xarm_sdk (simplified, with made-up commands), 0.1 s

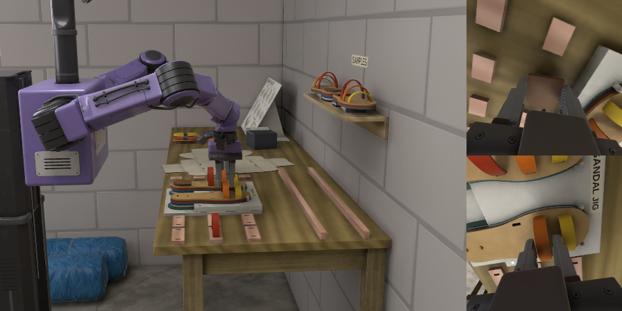R 479 29 79, 0 0 -100, 100 -1 0, 26. L 500 274 36, 0 0 -100, 17 -99 0, 49. Base. Camera 358 -1601 520, 9 97 -21, 100 -9 0
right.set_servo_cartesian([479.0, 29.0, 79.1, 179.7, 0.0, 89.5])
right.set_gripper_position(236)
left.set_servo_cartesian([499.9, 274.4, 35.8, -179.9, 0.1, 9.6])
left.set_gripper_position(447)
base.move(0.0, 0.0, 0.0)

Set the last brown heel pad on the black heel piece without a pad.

right.set_servo_cartesian([479.1, 28.1, 88.0, 180.0, -0.1, 89.5])
right.set_gripper_position(293)
left.set_servo_cartesian([499.9, 274.1, 36.0, -179.9, 0.0, 9.6])
left.set_gripper_position(330)
